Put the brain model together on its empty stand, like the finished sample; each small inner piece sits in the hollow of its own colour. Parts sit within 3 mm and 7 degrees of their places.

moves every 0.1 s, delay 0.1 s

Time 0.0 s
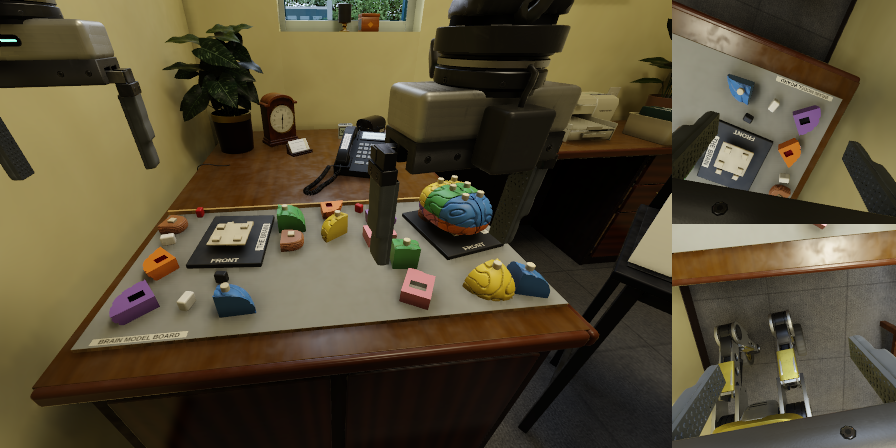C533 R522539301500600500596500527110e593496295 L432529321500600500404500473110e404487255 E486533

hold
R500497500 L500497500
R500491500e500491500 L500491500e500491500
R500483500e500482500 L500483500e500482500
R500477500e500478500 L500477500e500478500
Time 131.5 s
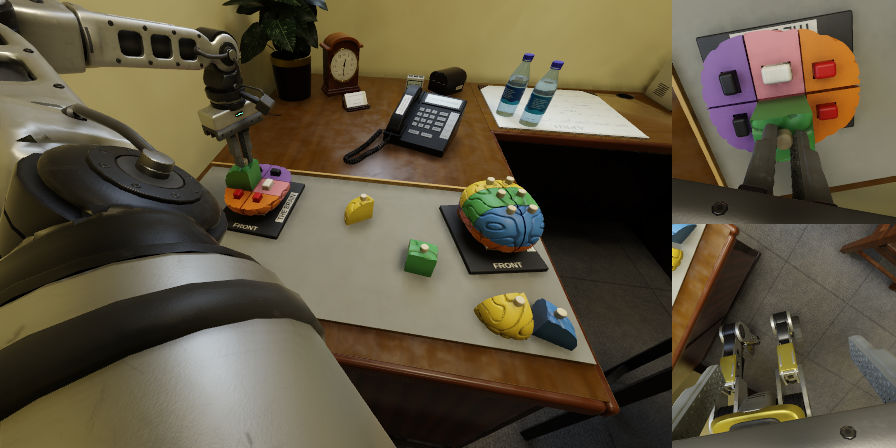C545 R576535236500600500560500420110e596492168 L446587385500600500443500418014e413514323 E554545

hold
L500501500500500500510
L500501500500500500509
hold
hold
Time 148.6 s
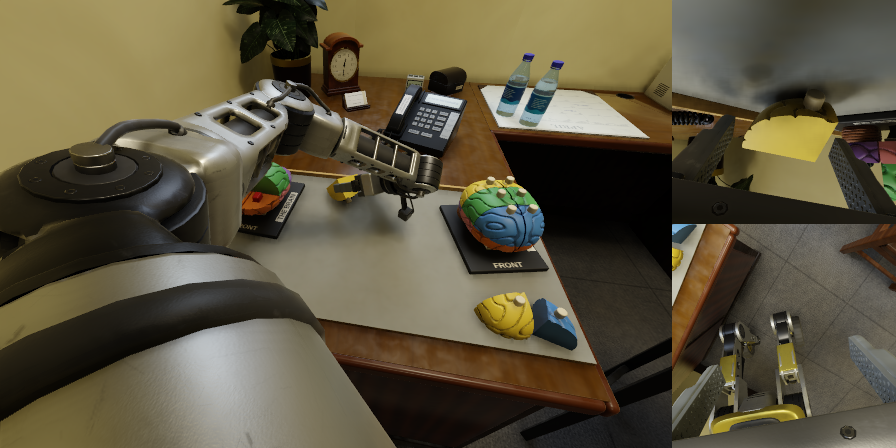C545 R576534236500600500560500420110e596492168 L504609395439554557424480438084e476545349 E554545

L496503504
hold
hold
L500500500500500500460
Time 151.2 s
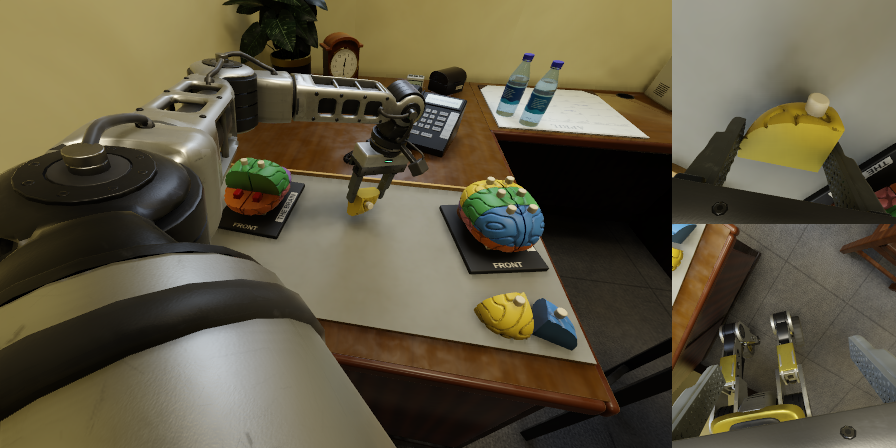C545 R576534236500600500560500420110e596492168 L513603374479598497412480456067e459538349 E554545

L510501477480498486500
L511500477480497486500
L511500478480497486500
L510501478480497486500
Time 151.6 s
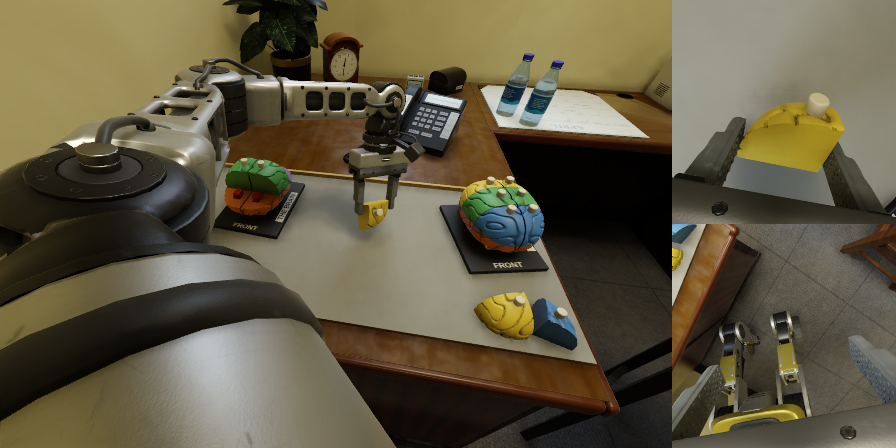C545 R576534236500600500560500420110e596492168 L518603364502594467410487458067e455539349 E554545

L510501478479497486500
L510501479479497486500
L510502479480497487500
L511503479480496487500
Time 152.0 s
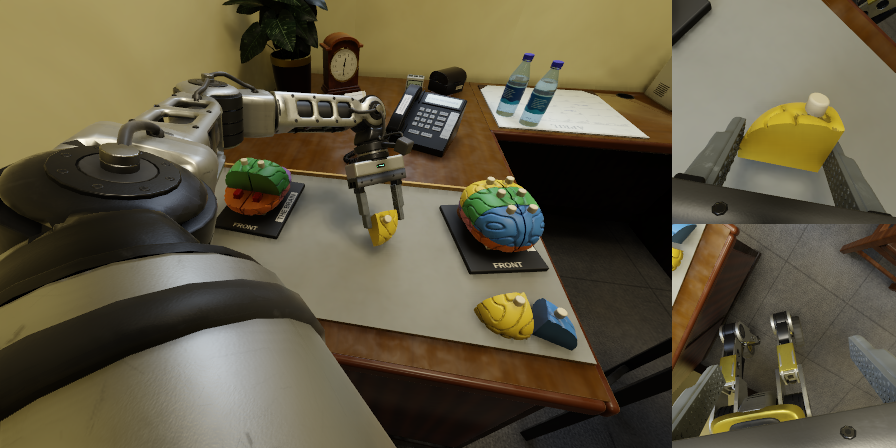C545 R576534236500600500560500420110e596492168 L523604355523577440410494457067e453543348 E554545

L511504479480496487500
L509508480480496487500
L508511482482496488500
L506513488488497492500e508514497
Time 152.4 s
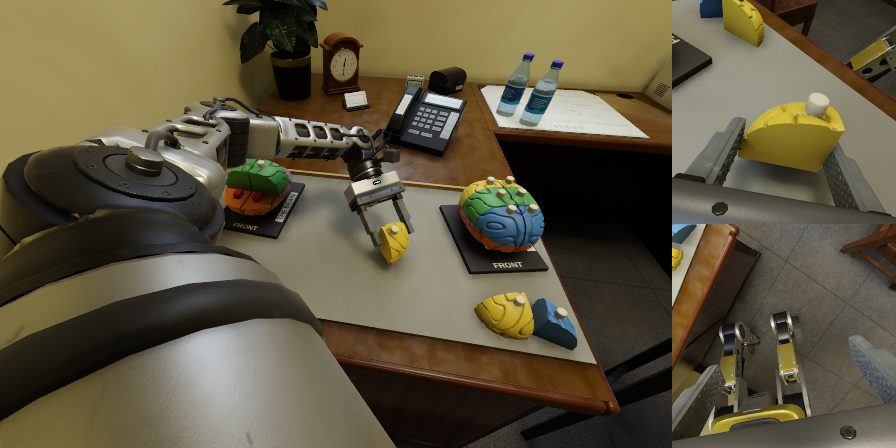C545 R576534236500600500560500420110e596492168 L527607346540550423412499453067e454550346 E554545

L503512494494498496500
L501507498497499498500
hold
hold
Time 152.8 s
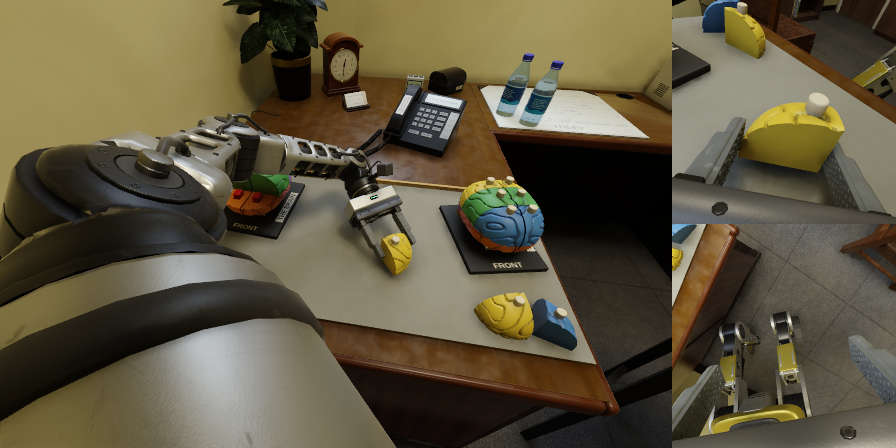C545 R576535236500600500560500420110e596492168 L529611343545540420413500451067e456555345 E554545

hold
L500501500
L500503500
L500504500
L499504500
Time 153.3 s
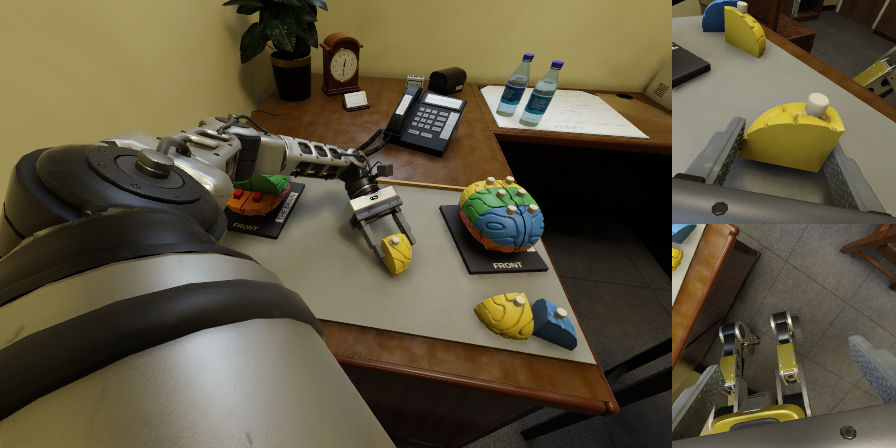C545 R576535236500600500560500420110e596492168 L529612343545540420413500451067e456556345 E554545

L500504500
L500504500
L500503499
hold
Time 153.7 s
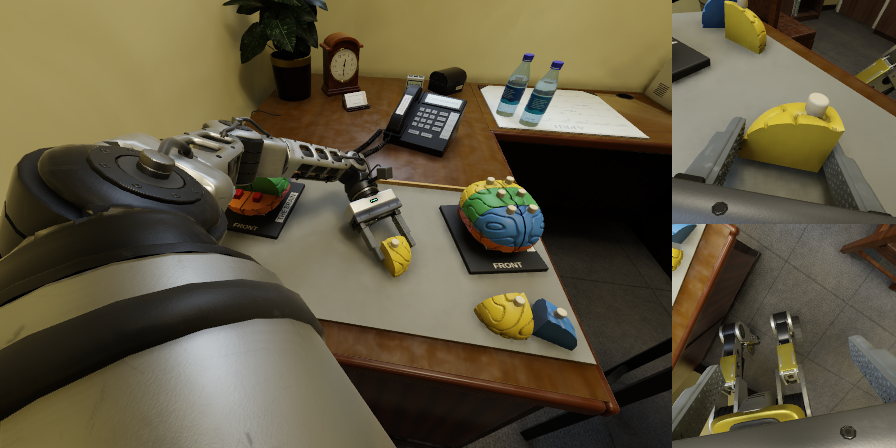C545 R576535236500600500560500420110e596492168 L529613343545540420413500451067e457557345 E554545

hold
L500500500500500500500
hold
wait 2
L500500500500500500515
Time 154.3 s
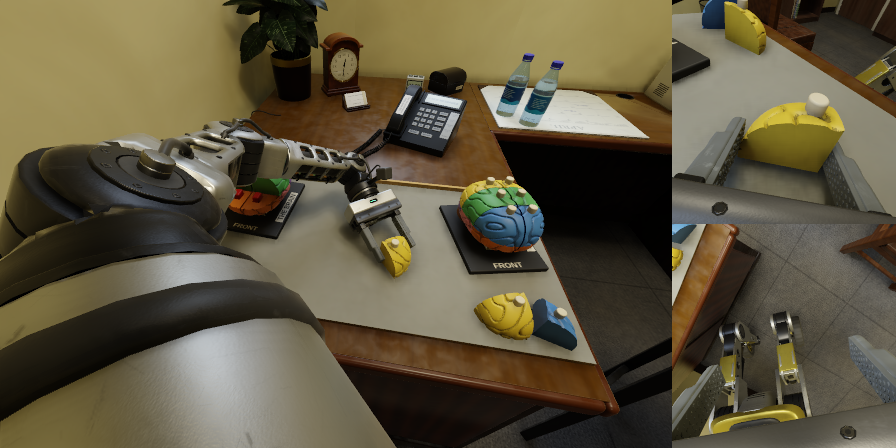C545 R576535236500600500560500420110e596492168 L529613343545539420413500451067e457557345 E554545

hold
hold
hold
L500488500501500501500
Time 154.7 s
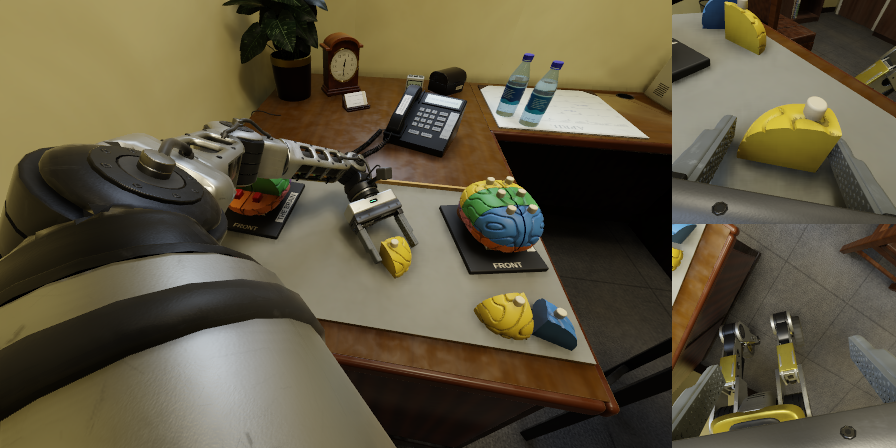C545 R576535236500600500560500420110e596492168 L529613343545539420413500451082e457557345 E554545

L500474500
L500463500501500500500
L500458500503500501500
L499463498512500507500
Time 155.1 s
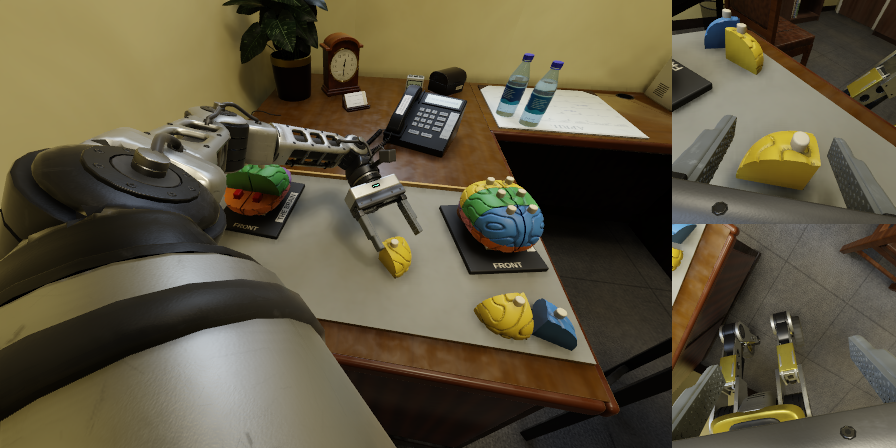C545 R576535236500600500560500420110e596492168 L529601343545541421413500451082e453552346 E554545

L498472497522500512500
L497482497527500515500
L497491498529500516460
L497496499530500516460
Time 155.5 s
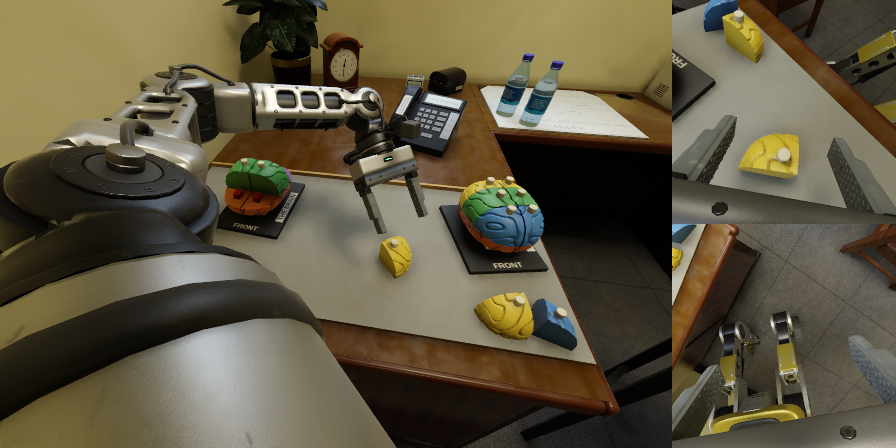C545 R576535236500600500560500420110e596492168 L528590342534573440413499451077e445540346 E554545

L496498499530500516464
L496500499530500516500
L497502500529500516500
L498504501523500513500e520498505
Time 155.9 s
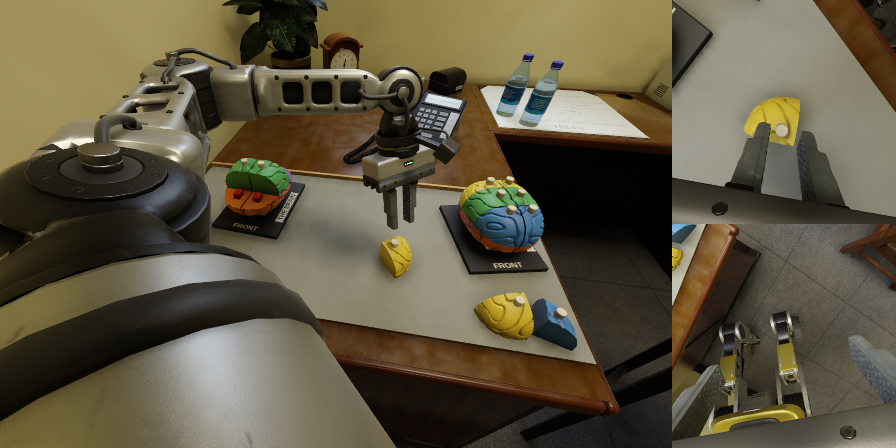C545 R576535236500600500560500420110e596492168 L526590341512597479413500451025e447537347 E554545

L498506501516500509500e515497504
L498505501509500504500e507498502
Le503503500
L500499500
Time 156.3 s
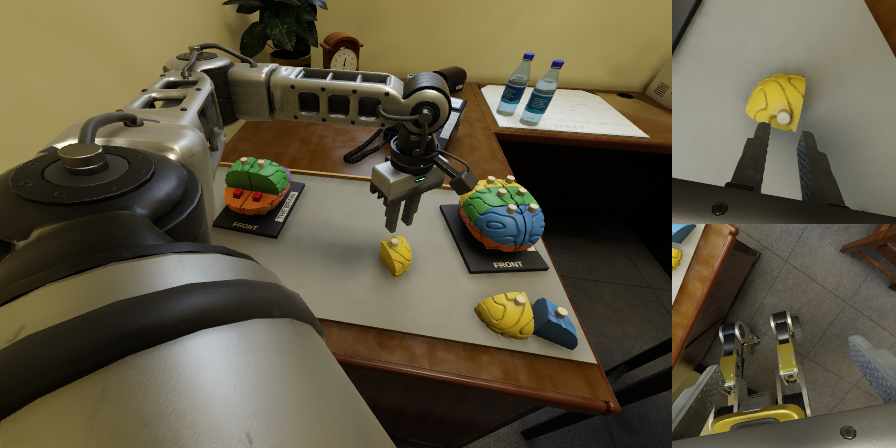C545 R576534236500600500560500420110e596492168 L525591342500600500413500451025e453536349 E554545

hold
L500502500
L500509500
L500518500
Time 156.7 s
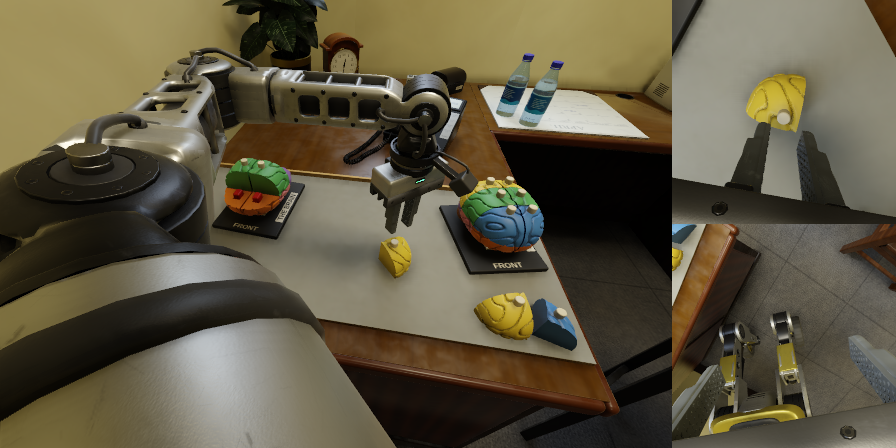C545 R576535236500600500560500420110e596492168 L525592342500600500413501451025e453537349 E554545

L500523500
L500522500
L500518500
L500513500
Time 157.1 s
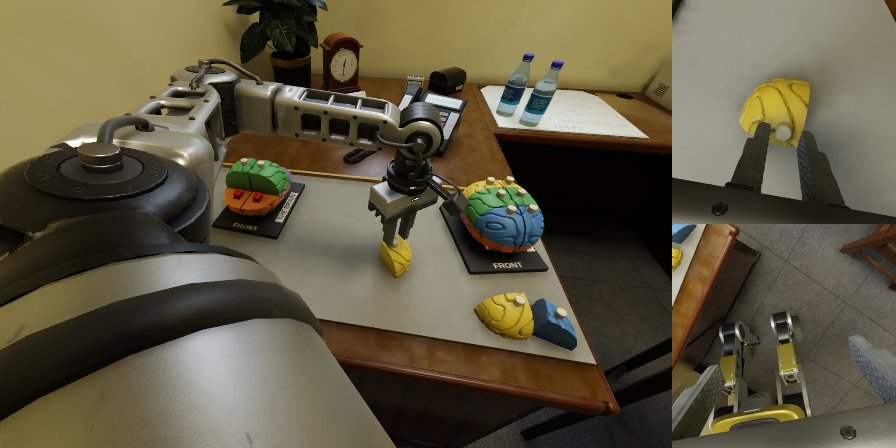C545 R576535236500600500560500420110e596492168 L525602342500600500413500451025e454539348 E554545

L500507500
L500502500
hold
L500499500500500500475
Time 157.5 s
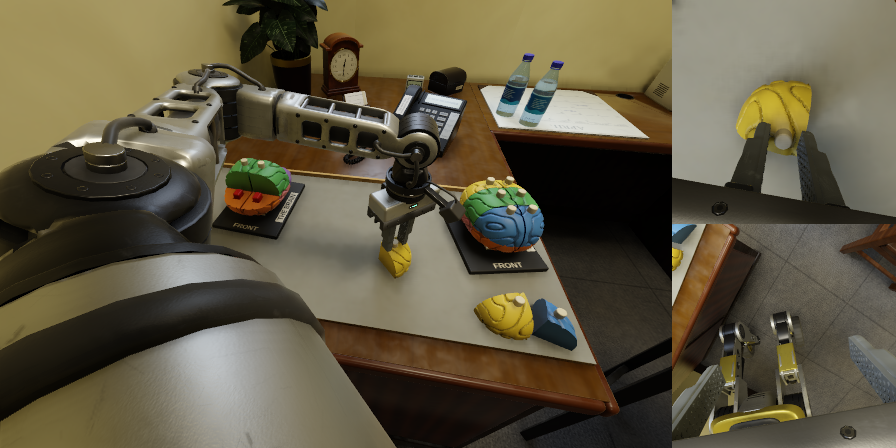C545 R576535236500600500560500420110e596492168 L525604342500600500413500451025e454540348 E554545

hold
L500500500
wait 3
L500487501
L497473502500498500500
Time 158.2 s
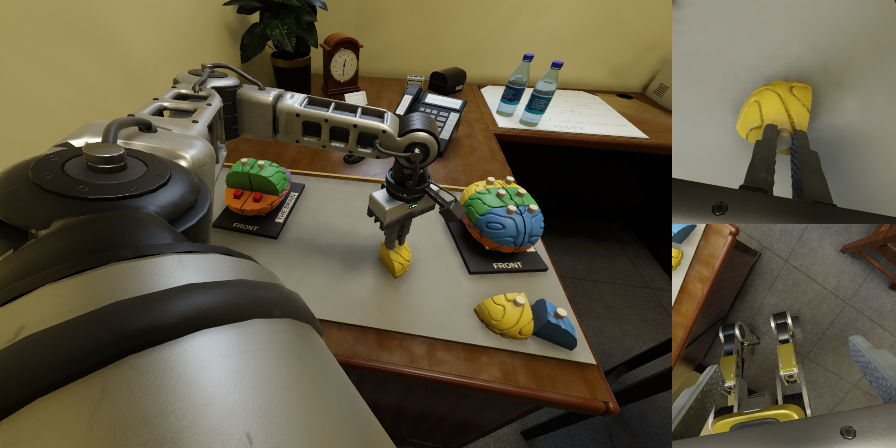C545 R576535236500600500560500420110e596492168 L525604342500600500413500451013e454540348 E554545

L489461508500490500500
L480454515500482501500
L473455521500475501500
L468460524500471500500
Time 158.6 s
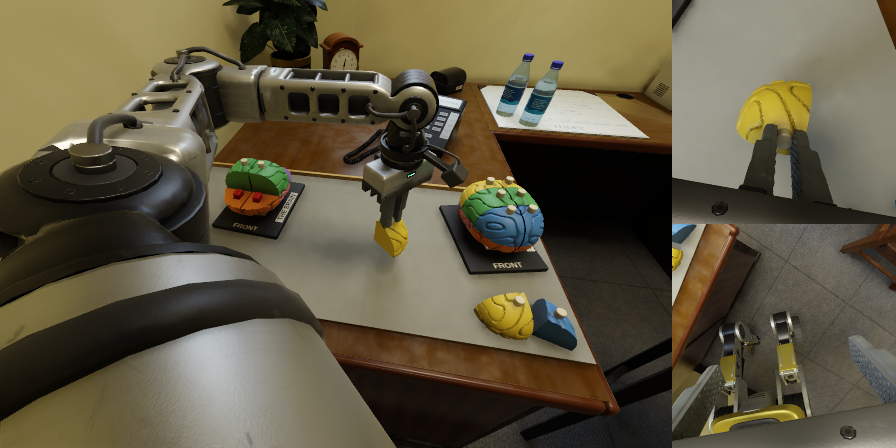C545 R576535236500600500560500420110e596492168 L521588345500600500421500439013e448535348 E554545

L465466526500469500500
L465471527500468500500
L465476527500468500500
L465480527500468500500
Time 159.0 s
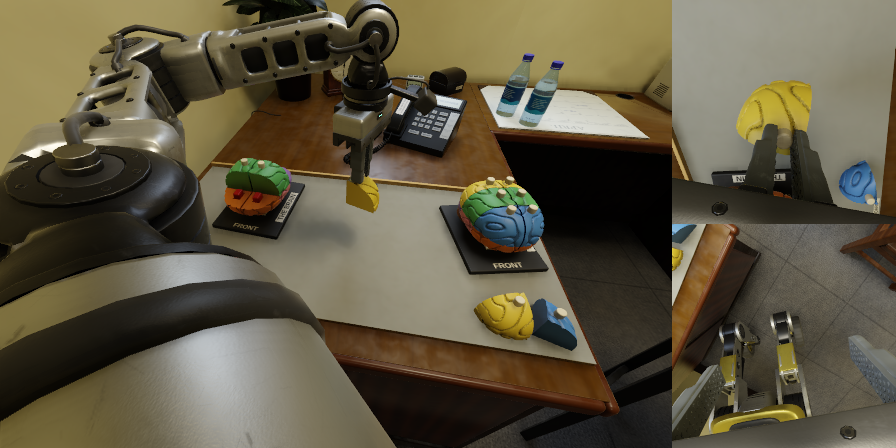C545 R576535236500600500560500420110e596492168 L506573356500600500457500410013e436531343 E554545

L465486526500468501500
L465492526500468501500
L465497527500468500500
L465499527501468500500
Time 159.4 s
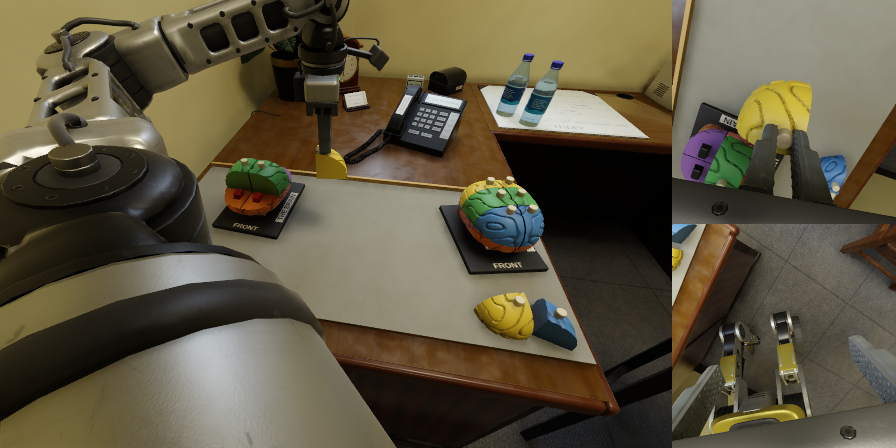C545 R576535236500600500560500420110e596492168 L490566368500600500505500400013e426529338 E554545

L465499526501468500500
L465499526500468500500
L465500527500468500500e492502496
L465500527500468501500
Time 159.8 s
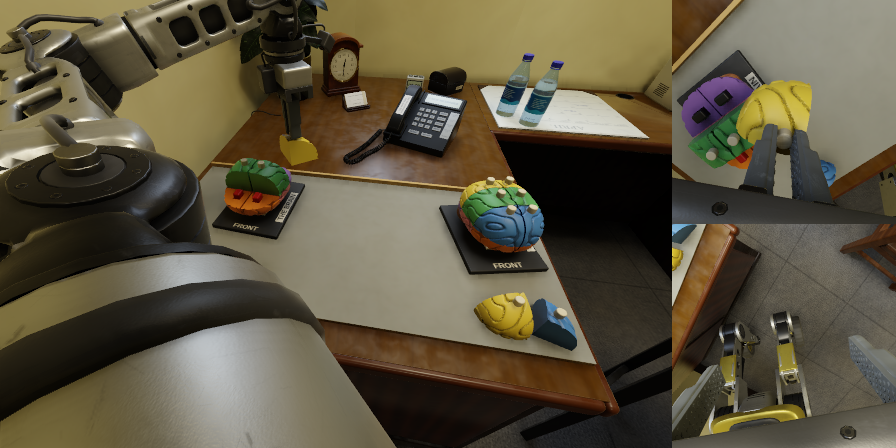C545 R576535236500600500560500420110e596492168 L474566379501600500552500415013e420527333 E554545

L465500526501469501500
L465502526501469501500
L468510525500471500500
L472520522500474500500
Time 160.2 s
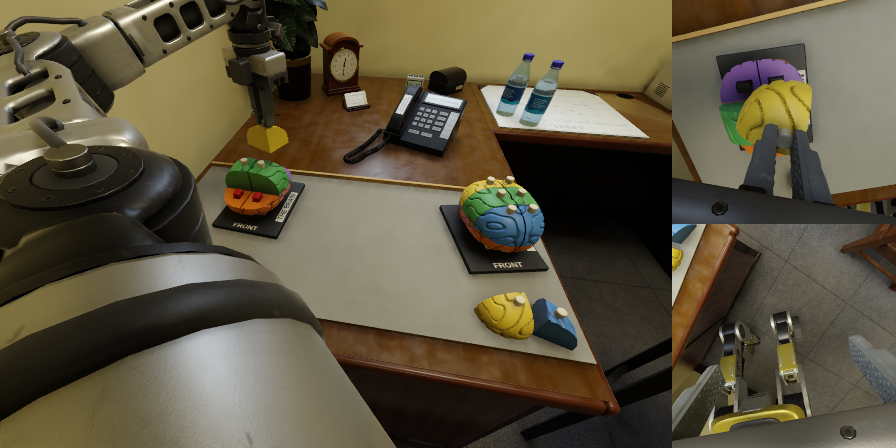C545 R576534236500600500560500420110e596492168 L458566390500600500586500450013e419528332 E554545

L480529515501482501500
L488533508501489501500
L494527504501495500500
L498518502
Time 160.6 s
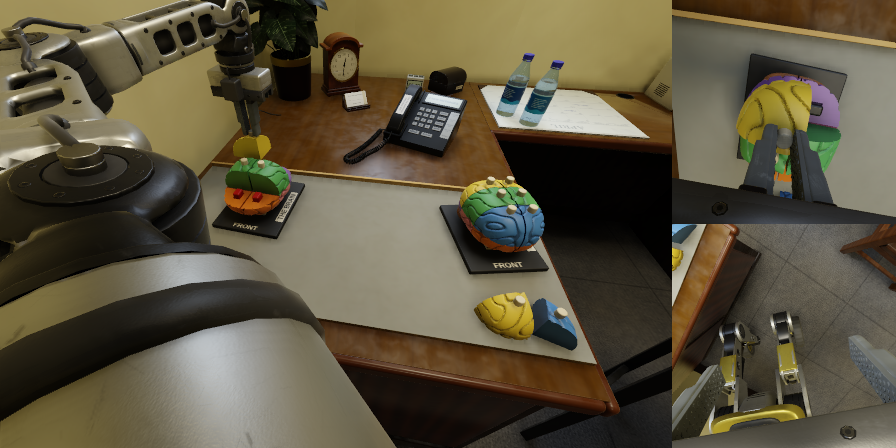C545 R576534236500600500560500420110e596492168 L449578397499600500597501477013e419528332 E554545

L500509500500500500500
hold
hold
hold
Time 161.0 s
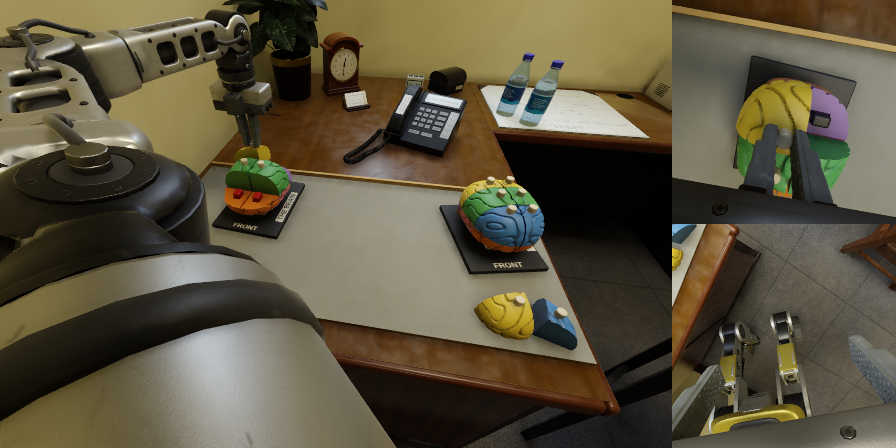C545 R576534236500600500560500420110e596492168 L448583398500600500598500478013e419528332 E554545

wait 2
L500500498
L499501496
L498503496
L499504498
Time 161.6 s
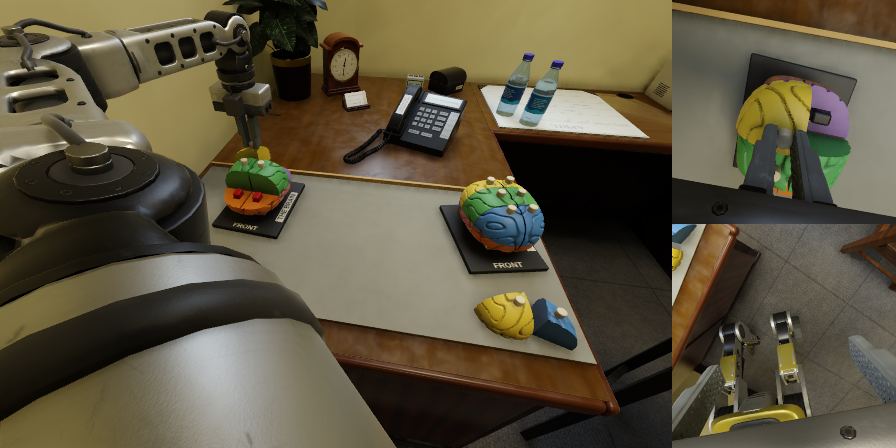C545 R576534236500600500560500420110e596492168 L448583397500600500598500478013e418527331 E554545

L500504499
L500505499
L499505500
L500505500
